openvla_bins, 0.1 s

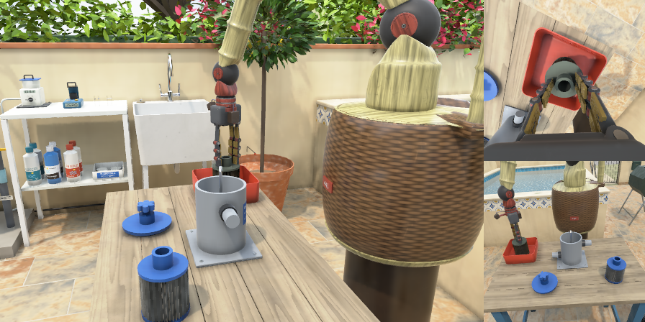R -52 -7 1246, -1 96 30, 75 -19 63, 50. Camera 1291, 0 -95 -30

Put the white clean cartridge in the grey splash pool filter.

128 128 128 128 128 128 97
